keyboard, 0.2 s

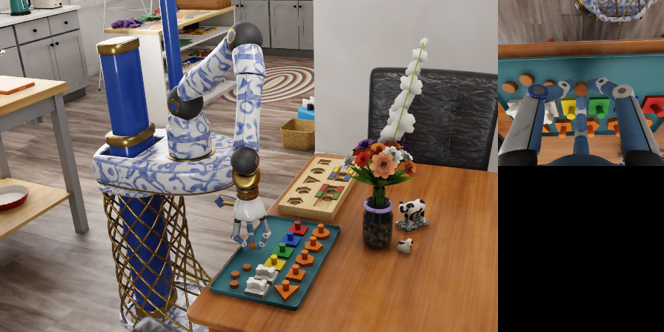R -40 823 1324, 1 100 0, 83 -1 56, 20, tips 0 -18 146, 16 9 146, -15 9 147. Base. Camera 1604, -2 41 91, 100 6 0

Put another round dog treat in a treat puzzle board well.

> d31 r15 w43 q1 x14
